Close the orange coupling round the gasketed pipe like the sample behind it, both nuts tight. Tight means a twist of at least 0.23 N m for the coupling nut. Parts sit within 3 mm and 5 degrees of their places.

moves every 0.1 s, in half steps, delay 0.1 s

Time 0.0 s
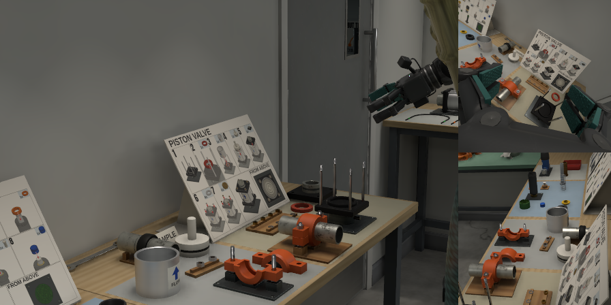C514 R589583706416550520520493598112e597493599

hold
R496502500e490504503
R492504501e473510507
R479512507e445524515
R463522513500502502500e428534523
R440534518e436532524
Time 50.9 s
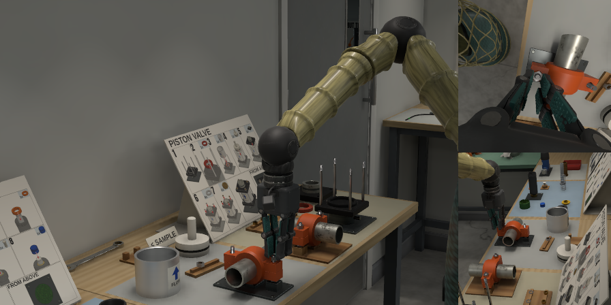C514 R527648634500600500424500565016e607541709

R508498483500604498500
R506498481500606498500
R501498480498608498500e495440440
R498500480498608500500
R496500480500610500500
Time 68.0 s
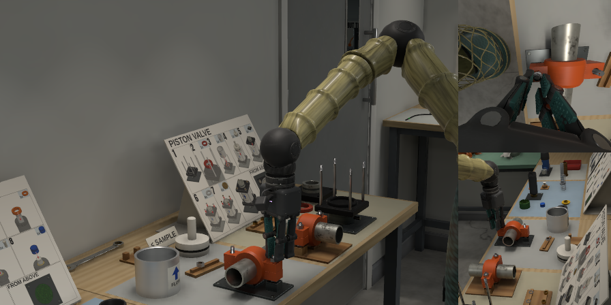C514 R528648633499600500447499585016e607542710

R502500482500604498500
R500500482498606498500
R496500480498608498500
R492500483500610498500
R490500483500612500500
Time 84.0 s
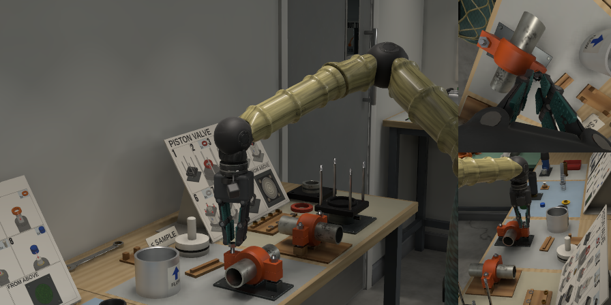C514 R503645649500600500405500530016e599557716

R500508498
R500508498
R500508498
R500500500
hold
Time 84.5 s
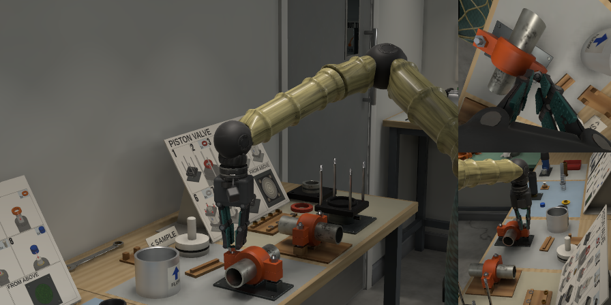C514 R503647649500600500405500530016e598558716

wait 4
R500500498500500500510
R502500498500500500505
hold
R497498492
R494498481
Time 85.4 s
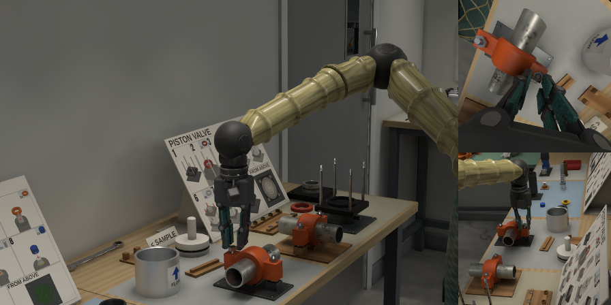C514 R503647649500600500405500530021e598558716

R493500473
R492500469
R492498471
R493500475
R494500483
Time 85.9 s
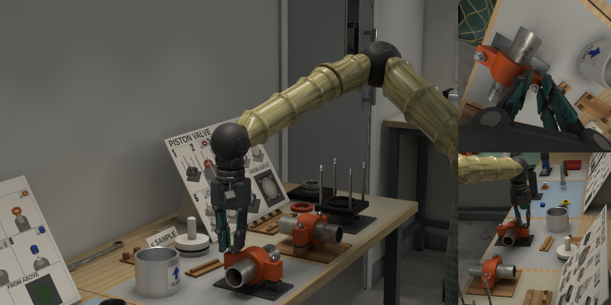C514 R501647643500600500405500530021e594556712

hold
hold
R502500500500500500479
hold
hold
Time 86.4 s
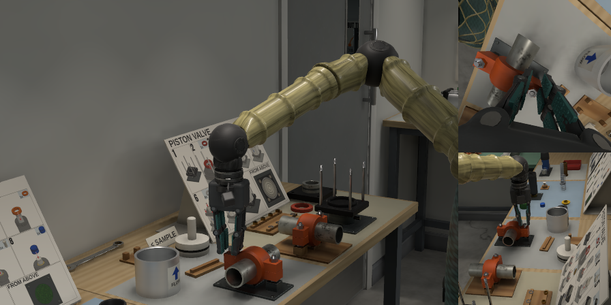C514 R500647640500600500405500530021e592556711

hold
hold
hold
R494500501500544500500
R489500505500590500500
R489500509500606500500
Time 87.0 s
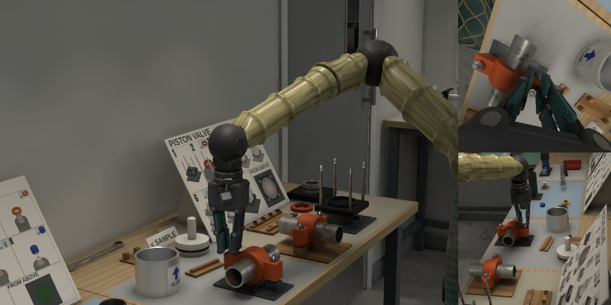C514 R499647641500600500409500542016e591554710

R491500511500606498500
R494500513500606498500
R496500515500606500500
R500500514500606500500
R504500514500606498500
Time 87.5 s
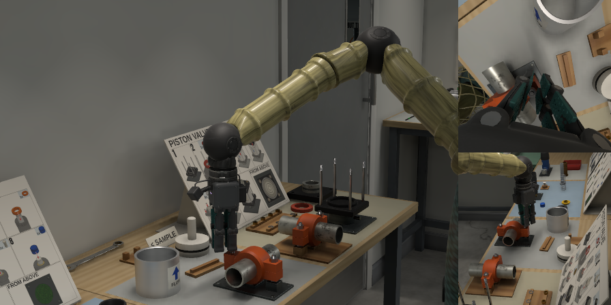C514 R497647644499600500487500599016e592546705

R506500513500606498500
R510500513500606498500
R513500510500606498500
R515500506500606498500
R517500504500606498500
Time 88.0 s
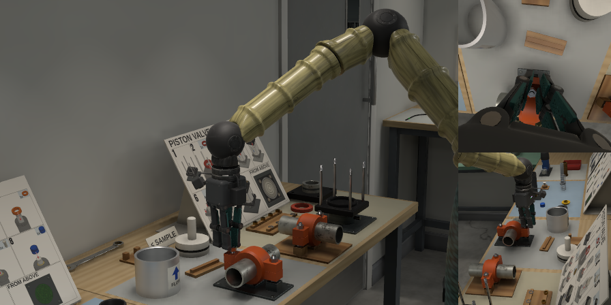C514 R498647649499600500577501564016e594535698

R516500500500606498500
R518498496500606496500
R515498494500602496500
R511498493500580498500
R507498493500556498511
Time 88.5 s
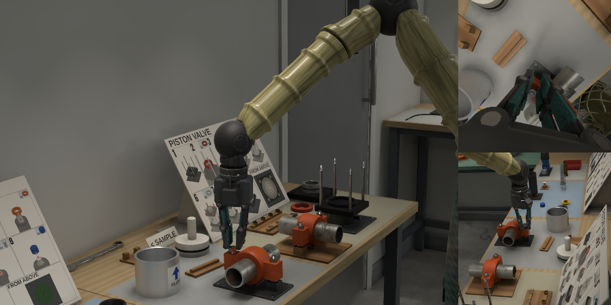C514 R503647650499600500596501471016e596520684

R503498494500530498500
hold
hold
hold
R500500500
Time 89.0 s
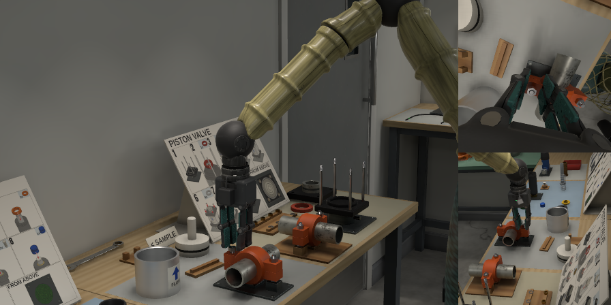C514 R504647649500600500585500447027e595516678

hold
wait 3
R492500503500454500500
R484500504500406500500
R483502506500390500500
R484500500500390500500
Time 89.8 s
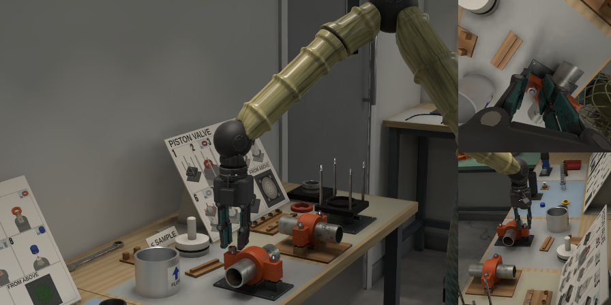C514 R502647649500600500598500479027e595522685

R483498492500390502500
R485500490500390502500
R486502488500390500500
R488500485500390500500
R492500483500390500500
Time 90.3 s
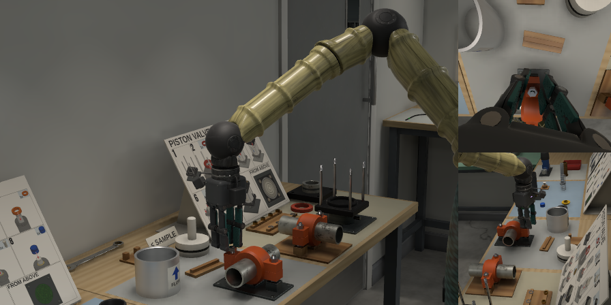C514 R498647648500600500566499575027e593537699

R498500480500390502500
R500500482498392502500
R504500483500392500500
R508500483500390500500
R510500483500394500500
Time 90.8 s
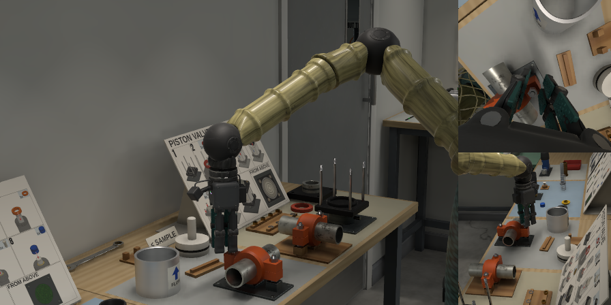C514 R497647643500600500468500595027e591548706

R511500489500416500500
R507500495500442500473
R504500498500470500500
hold
hold
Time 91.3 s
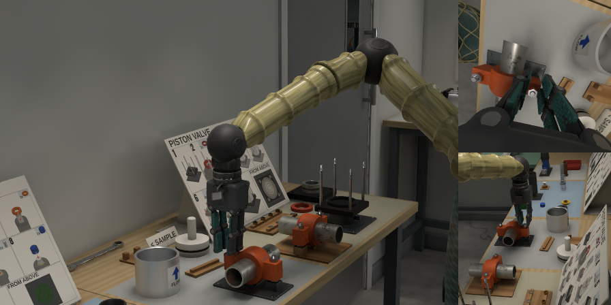C514 R499647641500600500416499554017e591554710

R501498496500508500500
R496498500498548500500
R491498505498590498500
R491498509500608498500
R494500513500612498500
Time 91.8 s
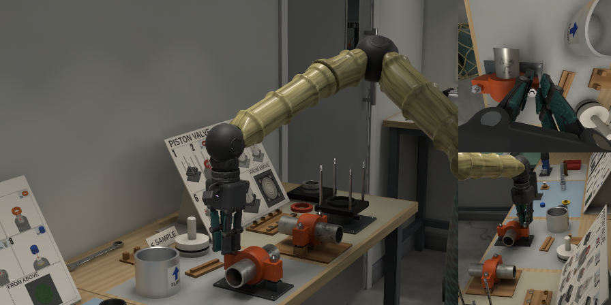C514 R498647642500600500438500578016e591551708

R496498515500614500500
R500498514500614500500
R504498514500612498500
R506498513500612498500
R510498513500614498500
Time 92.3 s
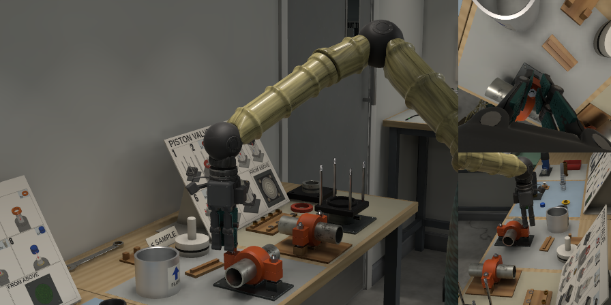C514 R497647647500600500537500593016e593542703

R513498510502614498500
R515498508502612498500
R517498504500612498500
R518498500500610498500
R518498498500606498500
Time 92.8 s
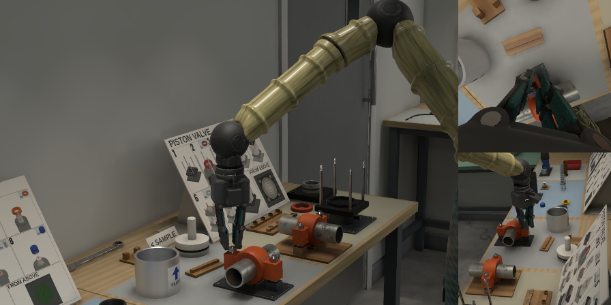C514 R501647650499600500599501512016e596528692

R514498496500584498500
R509498495500558498511
R504498498500530498500
hold
R500500500500500498500
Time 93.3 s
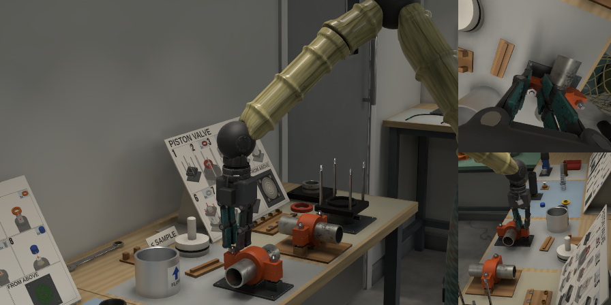C514 R504647649499600500585501447028e596518680

R500500500500492498500
R494500501500454500500
R486500504500412500500
R480500504500392500500
R482500500500388500500
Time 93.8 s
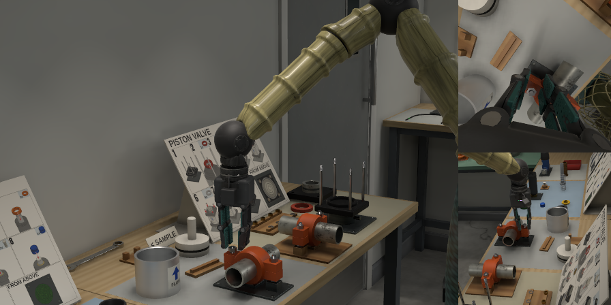C514 R502647649500600500598500478027e596523687

R483500494500390502500
R485500490500390502500
R486500488500390502500
R488500485500390500500
R492500483500390500500
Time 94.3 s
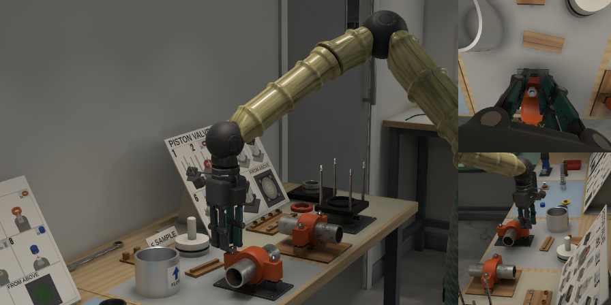C514 R498647648500600500567500575027e594538700

R496500480500390502500
R500500480500390502500
R504500481500390500500
R508500483500390500500
R512500484500394500500
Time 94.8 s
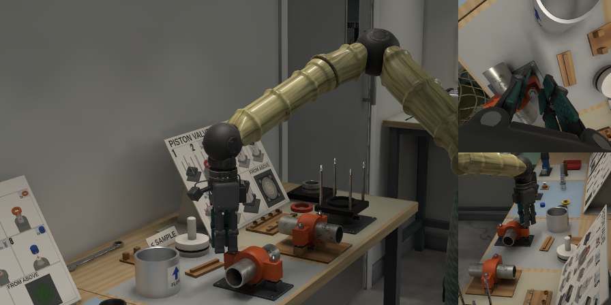C514 R497647643500600500468500595027e591549707

R511500489500416500500
R507502493500442500473
R503500496500470500500
hold
hold
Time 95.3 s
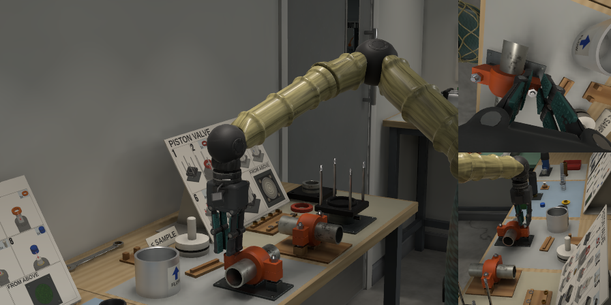C514 R499647641500600500415499553017e591555710

R501498496498510500500
R496498500498548498500
R491498505500590498500
R491500509500610498500
R494498513500614500500
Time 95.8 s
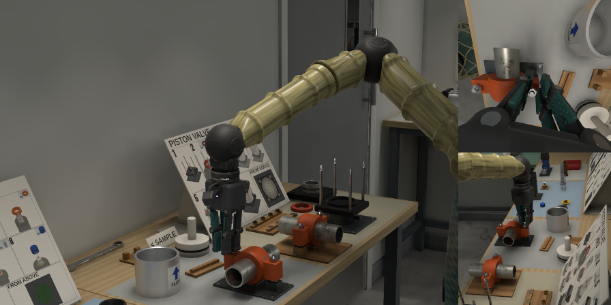C514 R498647642500600500438500578016e591552709

R496498515500612500500
R500498514500612498500
R504498516500614498500
R508498513500614500500
R510498513500612500500
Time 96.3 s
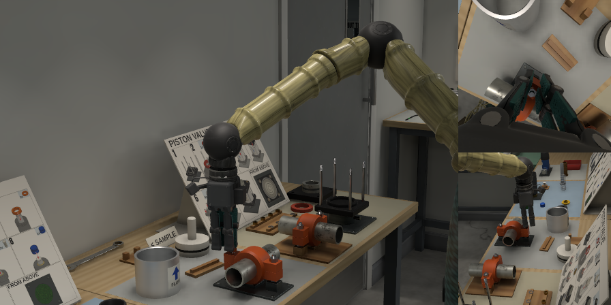C514 R497647647500600500538500593016e593542703

R513498510500612498500
R515498508500612498500
R517498504500610498500
R518498500500610498500
R516498498500606498500
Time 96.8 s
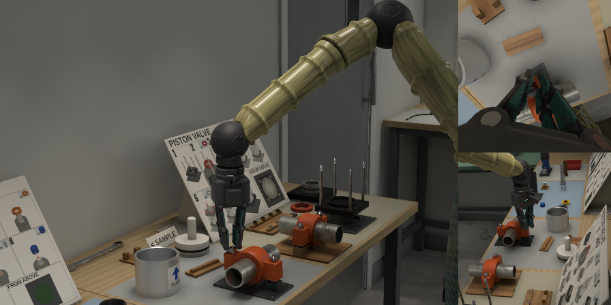C514 R501648650499600500599501512016e596529693

R514498496500584496500
R509498495500558498511
R504498498500530498500
hold
hold
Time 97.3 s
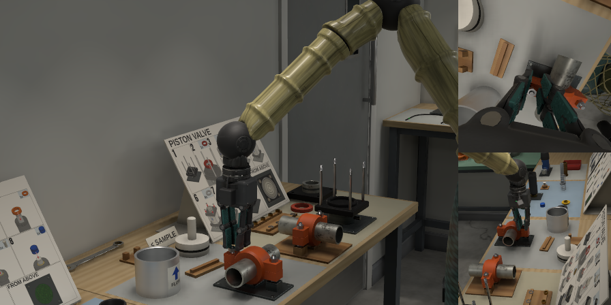C514 R504647649499600500585501447027e596519681

hold
hold
R494498501500454500500
R486500504500406500500
R482502504500390500500e497554559
